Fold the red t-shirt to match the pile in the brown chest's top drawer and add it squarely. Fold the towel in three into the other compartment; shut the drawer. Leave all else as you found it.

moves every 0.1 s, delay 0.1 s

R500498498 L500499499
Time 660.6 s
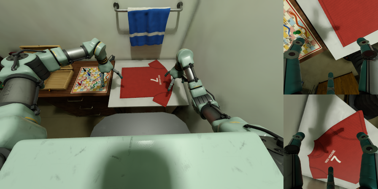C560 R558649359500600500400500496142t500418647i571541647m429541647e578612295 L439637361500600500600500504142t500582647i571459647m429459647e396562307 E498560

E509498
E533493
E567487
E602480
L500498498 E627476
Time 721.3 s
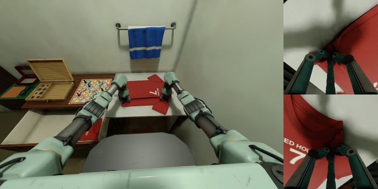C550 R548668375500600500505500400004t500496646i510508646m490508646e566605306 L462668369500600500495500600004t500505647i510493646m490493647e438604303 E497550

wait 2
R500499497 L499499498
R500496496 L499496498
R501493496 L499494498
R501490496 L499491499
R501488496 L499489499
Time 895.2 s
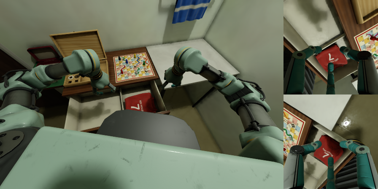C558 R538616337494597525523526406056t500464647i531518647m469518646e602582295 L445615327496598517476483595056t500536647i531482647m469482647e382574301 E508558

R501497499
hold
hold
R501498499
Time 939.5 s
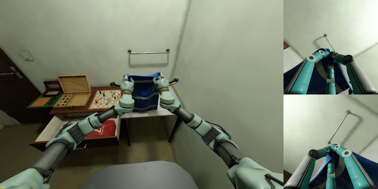C540 R528582398492483598498599517000t500496647i506503649m489508648e585612297 L471582392491484598501401484002t500504647i508493647m490494647e417604297 E495540

R489491483490500499500 L487490485490500500500
R488491483490500499500 L487491484490500499500
R489492483490500499500 L487491483490500499500
R489492484490500499500 L487492483490500499500
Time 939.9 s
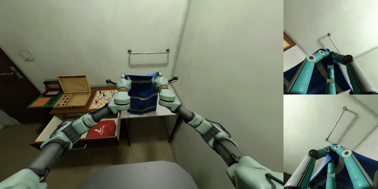C540 R525580393492494599499600506000t500496647i506503649m489508648e584610299 L467580388491494599500400494002t500504647i508492647m490494647e414603296 E495540

R489492484490500499500 L487492483490500499500
R489491484490499499500 L487492483489500499500
R489492484489499499500 L487492484489500499500
R489492483489500499500 L487492484490500499500
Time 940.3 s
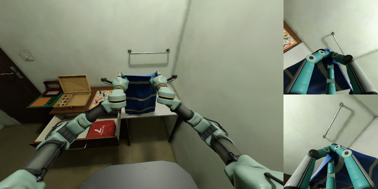C540 R521579388491505599500600495000t500496647i506503649m489508648e580609301 L464579383491506599499400505002t500504647i508492647m490494647e411602295 E495540

R489492483489500499500 L488492484490499499500
R489492483490500499500 L487492483490499499500
R489491484490500499500 L487492483490499499500
R490492484490500498500 L488492484490500499500t500466473
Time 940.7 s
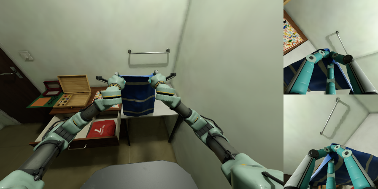C540 R518577384491516598501599484000t500496647i506503649m489508648e574609304 L460577379491516598498401516002t500504647i508492647m490494647e410602295 E495540

R491493486491500499500t500533473 L490493486491500500500
R494494488493500499500 L492494488493500500500
R495495490495500499500 L493495490495500500500
R496495491496500499500 L494495491495500500500
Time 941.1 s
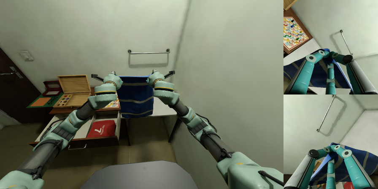C540 R516576380491525596502597475000t500496647i506503649m489508648e569608306 L457576375491525596498403525002t500504647i508492647m490494647e410601295 E495540

R496495491496500499500 L494496491495500500500
R496496491496500500500 L495495491496500500500
R497496493497500500500 L496496493
hold
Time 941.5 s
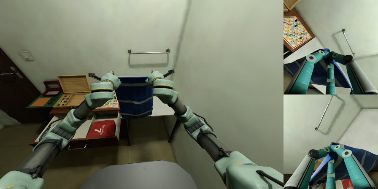C540 R514575378491529595503596471000t500496647i506503649m489508648e564608307 L455575372492530595498405530002t500504647i508492647m490494647e409601295 E495540

hold
hold
hold
hold
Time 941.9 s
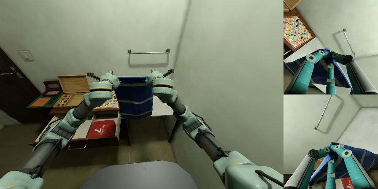C540 R514575377491530595503595470000t500496647i506503649m489508648e564608307 L455575372492530595498405530002t500504647i508492647m490494647e409601295 E495540

hold
hold
hold
hold
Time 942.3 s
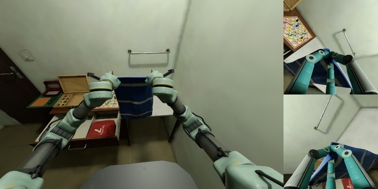C540 R514575377492531595503595470000t500496647i506503649m489508648e564608307 L455575372492530595497405530002t500504647i508492647m490494647e409601295 E495540

hold
hold
hold
hold
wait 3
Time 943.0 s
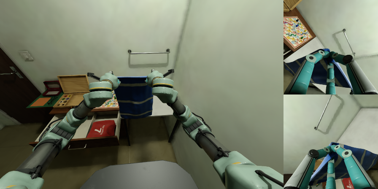C540 R514575377492531595503595470000t500496647i506503649m489508648e564608307 L455575372492530595497405530002t500504647i508492647m490494647e409601295 E495540

hold
hold
B500503500
B501508500
B502515500
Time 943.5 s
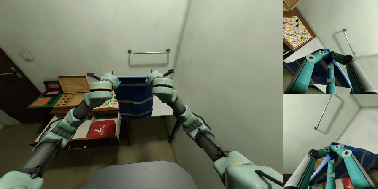C540 R513575377491530595503595470000t500496647i506503649m489508648e563608307 L455575372492530595498405530002t500504647i508492647m490494647e408601295 E495540

B503521500
R496499499 B504527500
B505533500
B506538500
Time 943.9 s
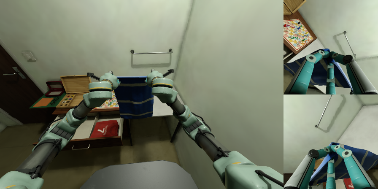C540 R513575377491530595503595470000t500496647i506503649m489508648e563608307 L454575372492530595498405530002t500504647i508492647m490494647e408601295 E495540

B507543500
B507548500
B508553500
B508556500
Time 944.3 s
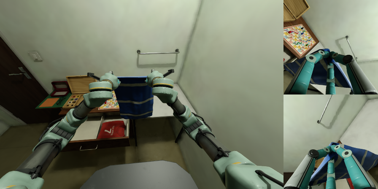C540 R514575377491530595503595470000t500496647i506503649m489508648e563608307 L455575372492530595498405530002t500504647i508492647m490494647e408601295 E495540

B509560500
B509564500
B510566500
B510568500
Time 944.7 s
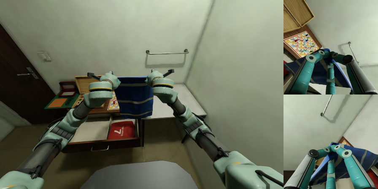C540 R514575377491530595503595470000t500496647i506503649m489508648e564608307 L455575372492530595498405530002t500504647i508492647m490494647e409601295 E495540

B511570500
B511571499
B511571499
B510571500
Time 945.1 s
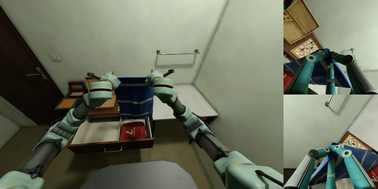C540 R514575377491531595503595470000t500496647i506503649m489508648e564608307 L455575372492530595497405530002t500504647i508492647m490494647e410601295 E495540

B510571500
B510570500
B510568500
B510565500
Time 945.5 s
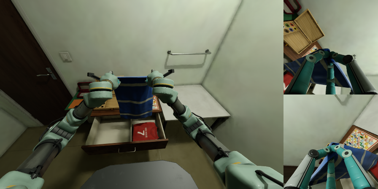C540 R514575377492530595503595470000t500496647i506503649m489508648e564608307 L455575372492530595497405530002t500504647i508492647m490494647e410601295 E495540

B510563500
B509560500
B508556500
B507551500
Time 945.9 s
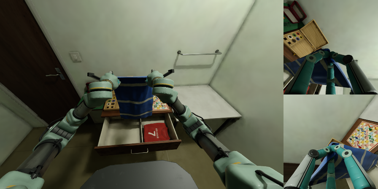C540 R514575377492531595503595470000t500496647i506503649m489508648e565608307 L455575372492530595497405530002t500504647i508492647m490494647e410601295 E495540

B507547500
B506542500
B506537500
B505532500
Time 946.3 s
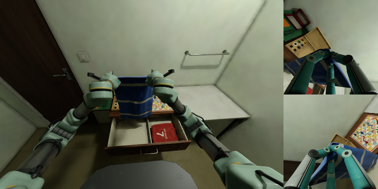C540 R514575377492530595503595470000t500496647i506503649m489508648e565608307 L455575372492530595497405530002t500504647i508492647m490494647e411601296 E495540

B504526500
B503520500
B502513500
B501507499
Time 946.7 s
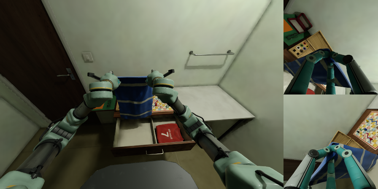C540 R514575377492531595503595470000t500496647i506503649m489508648e565608307 L455575372492530595497405530002t500504647i508492647m490494647e411601295 E495540

hold
hold
hold
hold
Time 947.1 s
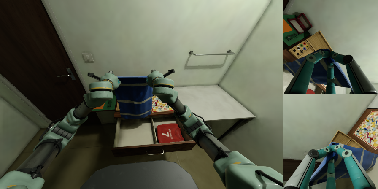C540 R514575377491530595503595470000t500496647i506503649m489508648e564608307 L455575372492530595498405530002t500504647i508492647m490494647e409601295 E495540

hold
L499499498
hold
L501498498
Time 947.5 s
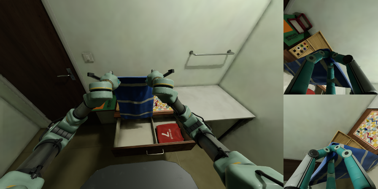C540 R514575377492531595503595470000t500496647i506503649m489508648e564608307 L455575372492530595497405530002t500504647i508492647m490494647e410601295 E495540

hold
hold
hold
hold
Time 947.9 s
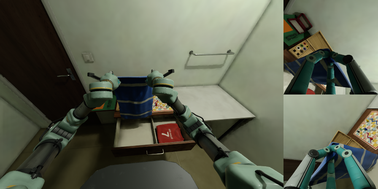C540 R514575377491530595503595470000t500496647i506503649m489508648e564608307 L455575372492530595498405530002t500504647i508492647m490494647e410601295 E495540

hold
hold
hold
hold
hold
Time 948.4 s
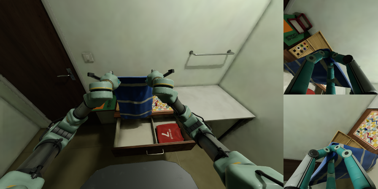C540 R514575377491530595503595470000t500496647i506503649m489508648e564608307 L455575372492530595497405530002t500504647i508492647m490494647e410601295 E495540

hold
hold
hold
hold
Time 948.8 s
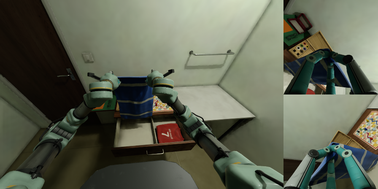C540 R514575377492530595503595470000t500496647i506503649m489508648e564608307 L455575372492530595497405530002t500504647i508492647m490494647e410601295 E495540

R500501498 L500501499
R500507498e501507501 L500507499e498507500
R500516498e501516501 L500516499e498516500
R501525499e502525500 L500526498e498525499
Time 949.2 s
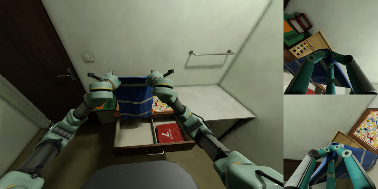C540 R514575377492530595503595470000t500496647i506503649m489508648e564609307 L455575372492530595497405530002t500504647i508492647m490494647e409602295 E495540

R501532499e503530499 L500532498e498530498
R501532499e504530499 L500532499e498531498
R501530499e503529500 L500530499e499530499
R501527498e502528501 L500527498e499529500
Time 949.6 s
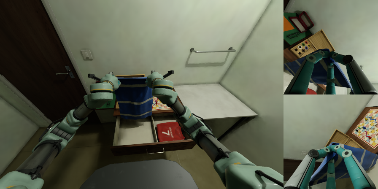C540 R514577377492531595503595469000t500496647i506503649m489508648e565610306 L455577372492530595497405530002t500504647i508492647m490494647e409603295 E495540

R501526498e501528501 L500527498e499529501
R501527498e501529501 L500527498e499529501
R501528499e501529501 L500528499e500529501
R500527499e500528502 L500527499e500529501
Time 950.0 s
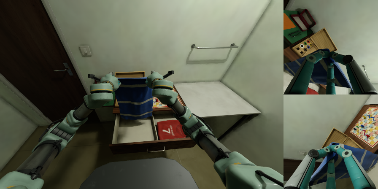C540 R514577377491531595503595470000t500496647i506503649m489508648e565610307 L455577372492530595497405530002t500504647i508492647m490494647e409603295 E495540

R500521499e498525504 L500521499e501526503
R500513499e498517503 L500513499e501517503
R501505498
L500500498
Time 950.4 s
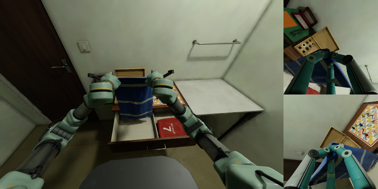C540 R514575377492530595503595470000t500496647i506503649m489508648e564608307 L455575372492530595498405530002t500504647i508492647m490494647e410601296 E495540

hold
hold
hold
hold
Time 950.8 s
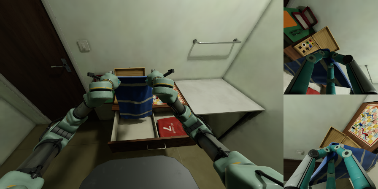C540 R514575377491530595503595470000t500496647i506503649m489508648e564608307 L455575372492530595497405530002t500504647i508492647m490494647e410601296 E495540

hold
hold
hold
hold
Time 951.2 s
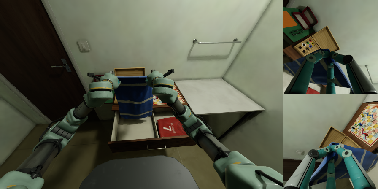C540 R514575377491530595503595470000t500496647i506503649m489508648e564608307 L455575372492530595497405530002t500504647i508492647m490494647e410601296 E495540

R500503500498500500500 L499503500498500500500
R499507502497500500500 L499507502497500500500
R498511504495500500500 L498511504495500499500
R498513505495500500500 L497513505494499499500
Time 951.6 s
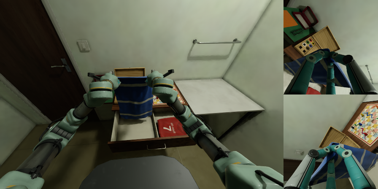C540 R514576378492532594503595468000t500496647i506503649m489508648e564608307 L455576372492532594497405532002t500504647i508492647m490494647e409601295 E495540

R498514505494500499500 L497514505494499499500
R498514505494500499500 L498514504494500499500
R499514504494500499500 L498514504494500500500
R499513504494500500500 L497513504494500500500
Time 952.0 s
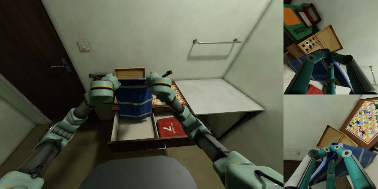C540 R513581380492538592504592462000t500496647i506503649m489508648e563609307 L454581374492538592496407538002t500504647i508492647m490494647e409601295 E495540

R499513504495500500500 L498513504495500500500
R499512505496500500500 L498512504496500500500
R500512505496500500500 L499512504496500500500
R500511505 L499512505496500500500
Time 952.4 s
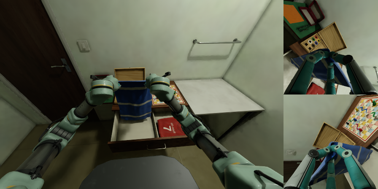C540 R512586381492543590504590457000t500496647i506503649m489508648e562609307 L453585376492543590496410542002t500504647i508492647m490494647e409601295 E495540

R501511504497499500500 L500512505
R501512504497499500500 L500512505497500499500
R501512504496500499500 L500512504497499499500
R500512504 L499512504496499500500
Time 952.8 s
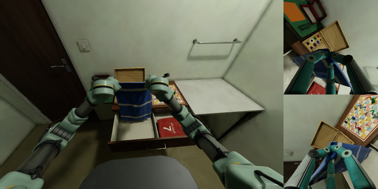C540 R512590383492546588504589454000t500496647i506503649m489508648e563609307 L453589378492546589496411546002t500504647i508492647m490494647e409602295 E495540

R500511505497500500500 L500512504496500500500
R500510504497500500500 L499512504
R501509504497500500500 L500510504497500500500
R500507503497500500500 L500507503
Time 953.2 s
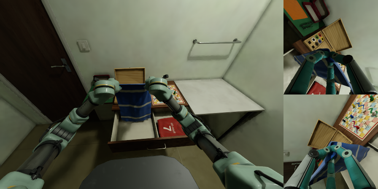C540 R512594385492549587504587451000t500496647i506503649m489508648e563609306 L453594379492549587495413549002t500504647i508492647m490494647e409602294 E495540

R500505502 L500505502497500500500
R500504501498500500500 L500504501
R501504501498500500500 L500504501498500500500
R501503501 L500504501498500500500
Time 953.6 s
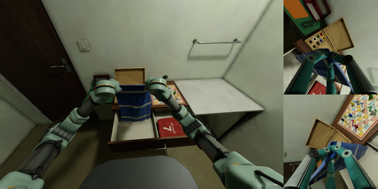C540 R512596386493552585505586449000t500496647i506503649m489508648e563609306 L453596380492551585495414551002t500504647i508492647m490494647e409602295 E495540

R501502501 L500503500
R501500500499499500500
L500500499
hold
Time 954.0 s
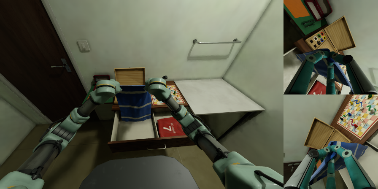C540 R512598386492553585505585447000t500497647i506503649m489508648e563609307 L453597381492553585495415553002t500504647i508492647m490494647e409602295 E495540

R501498499500500500500
hold
hold
R500498498
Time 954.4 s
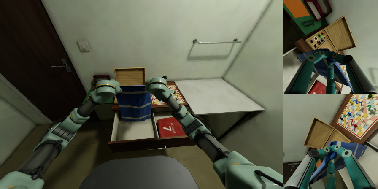C540 R512598386492553584505585447000t500497647i506503649m489508648e563609307 L453597381492553585495415553002t500504647i508492647m490494647e409602295 E495540

hold
hold
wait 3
R501501498 L500501498
R501503497 L500503497499500500500
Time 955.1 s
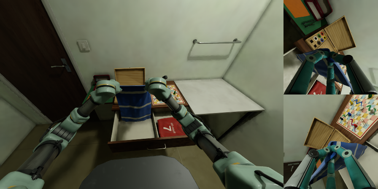C540 R512597386492553584505585447000t500496647i506503649m489508648e563609307 L453597381492553585495415553002t500504647i508492647m490494647e409602295 E495540

R501505496499500500500 L500506496
R501506496 L500507496
R501507496 L500507496498499500500
R501507495499500500500 L500507495
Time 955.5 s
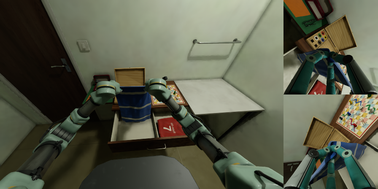C540 R512599386492554584505584447000t500497647i506503649m489508648e564610306 L453600380492554584495416553002t500504647i508492647m490494647e409603294 E495540

R501507494 L500507494
R501507491499500500500 L501508491499500500500
R501508490498500500500m541474458 L500508490498500500500
R502508489 L501508489
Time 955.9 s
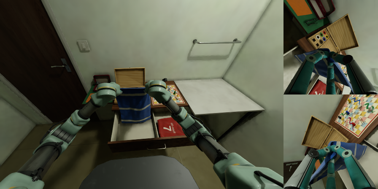C540 R512602384492554584505584446000t500497647i506503649m489508648e564612304 L453602378492555583495416555002t500504647i508492647m490494647e409605292 E495540

R502508489498500500500 L501508489498500500500
R502508489 L501508489
R502508489498500500500e498508494 L501508489498500500500
R501508488 L501508489
